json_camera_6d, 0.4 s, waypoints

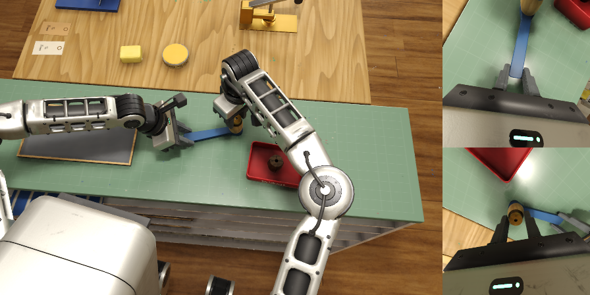R 37 -73 871, 0 39 92, -75 61 -26, 33. L -89 -28 910, 51 24 83, 20 90 -38, 27. Base. Camera 843, 0 -39 -92
{"right": {"position": [0.037, -0.073, 0.871], "rotation": [0.666, 0.686, -0.293, -0.746, 0.612, -0.262], "gripper": 0.033}, "left": {"position": [-0.089, -0.028, 0.910], "rotation": [0.835, -0.363, -0.413, 0.202, 0.901, -0.384], "gripper": 0.027}, "base": [0.000, 0.000, 0.000]}

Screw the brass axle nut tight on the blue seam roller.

{"right": {"position": [0.038, -0.073, 0.871], "rotation": [0.998, -0.053, 0.023, 0.058, 0.918, -0.393], "gripper": 0.033}, "left": {"position": [-0.089, -0.028, 0.910], "rotation": [0.835, -0.361, -0.416, 0.199, 0.902, -0.384], "gripper": 0.000}, "base": [-0.001, 0.000, 0.000]}
